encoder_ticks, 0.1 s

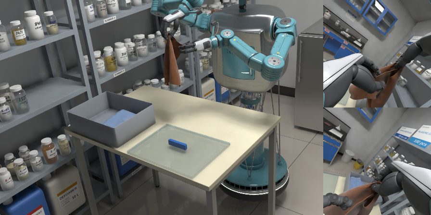R joints 129 31 -86 111 68 -115 101, 499 -166 448, 28 -12 -95, 79 -53 31, 0, tips 16 43 122, 20 55 125, 4 52 124. L joints 77 16 -71 127 6 -74 150, 459 -116 393, 28 -95 -14, -96 -28 0, 20, tips 16 -29 124, 21 -64 125, 4 -65 125. Torso joints 301. Base. Camera 1858 994 953, -66 -61 -44, -63 76 -12
3514,2396,1074,3311,2819,742,3197,0,16,43,122,20,55,125,4,52,124,2923,2231,1245,3495,2113,1206,3751,20,16,-29,124,21,-64,125,4,-65,125,301,0,0,2048

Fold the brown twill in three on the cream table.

3514,2396,1074,3311,2819,741,3197,0,19,66,111,20,37,117,4,46,120,2923,2231,1245,3495,2113,1206,3751,13,16,-36,123,21,-60,125,4,-63,125,301,0,0,2048
